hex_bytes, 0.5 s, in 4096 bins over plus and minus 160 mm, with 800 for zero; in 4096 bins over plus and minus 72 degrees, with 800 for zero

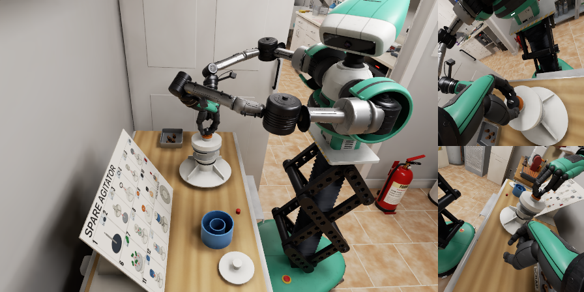R 32 613 1119, 21 98 -2, -9 0 -100, 8, tips 15 30 124, 15 63 125, 6 43 74, -10 40 66, -22 39 60. L -10 538 903, 0 100 0, -78 0 -62, 24, tips 16 -27 124, 24 -65 125, 6 -66 124, -10 -43 56, -22 -42 51. Base. Camera 751, 3 56 83, 100 -6 0

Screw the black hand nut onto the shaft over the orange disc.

800800800800800800E9E80080080080080080080080080080080080080080080080080D8047ED8014E1A6A8028788108037B480A7FE7B180E800800800800800800800800800
